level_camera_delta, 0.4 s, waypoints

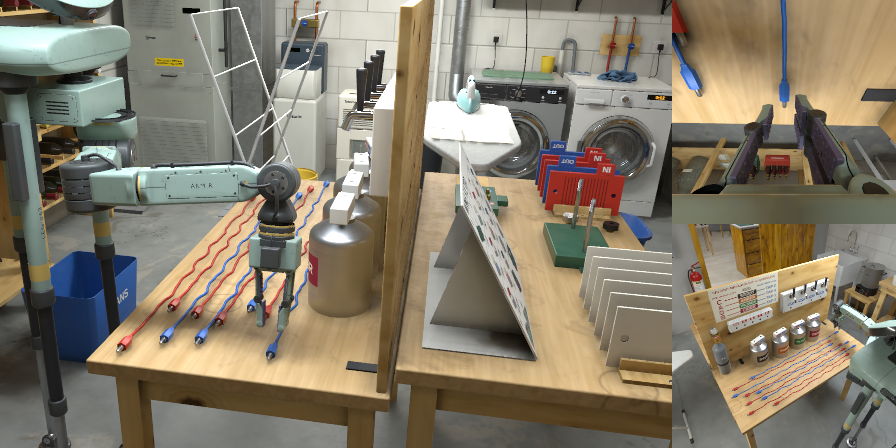R -97 581 1030, -4 98 -21, 99 0 -15, 27. Base. Camera 1458, 1 36 93, 100 -3 0

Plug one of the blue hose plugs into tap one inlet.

R502556509501499499500 B500500500
